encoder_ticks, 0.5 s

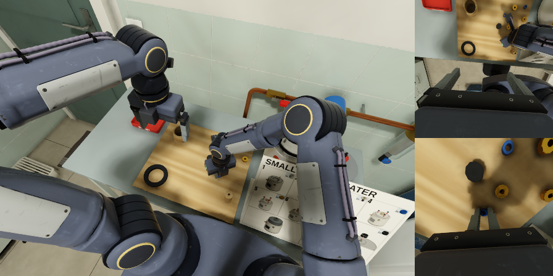R joints -28 75 11 90 -49 37 38, 390 100 22, 0 0 -100, 63 -77 0, 17. L joints -37 -10 -22 116 -23 80 21, 301 239 383, 0 0 -100, 0 -100 0, 110. Torso joints 589. Base. Head 20 56. Camera 39 26 811, 53 19 -83, 34 -94 0
1725,2904,2169,3071,1491,2473,2481,17,1622,1933,1798,3366,1782,2961,2291,110,589,0,0,2048,2273,2681

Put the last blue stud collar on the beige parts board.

1725,2905,2169,3070,1491,2473,2480,36,1622,1934,1797,3366,1782,2961,2291,110,588,0,0,2048,2271,2680
